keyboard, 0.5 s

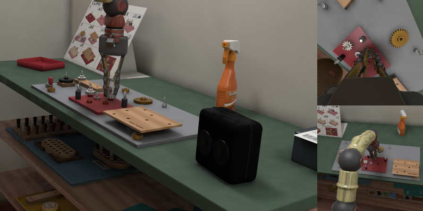R -133 372 1542, -1 100 -1, 100 1 0, 14. Base. Camera 435, 2 26 97, 100 -7 0

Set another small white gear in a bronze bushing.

> z11
